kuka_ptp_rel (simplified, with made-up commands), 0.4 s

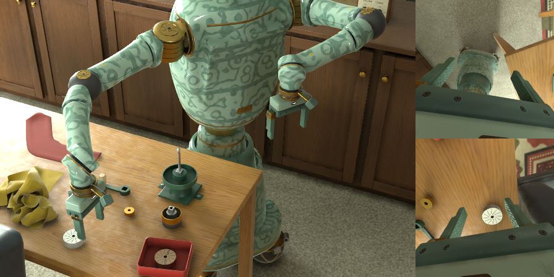R joints 84 79 -82 61 121 -96 -23, 440 -656 80, 1 0 -100, 56 -83 0, 74. L joints 114 12 -105 110 125 -89 121, 397 1 139, -1 0 -100, 0 -100 0, 110. Torso joints 260. Camera 1687 -980 1268, -71 39 -59, 49 87 -1

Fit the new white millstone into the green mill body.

R: PTP_REL {A1 -6.49, A2 1.84, A3 -0.84, A4 -5.90, A5 1.58, A6 7.70, A7 -11.65}
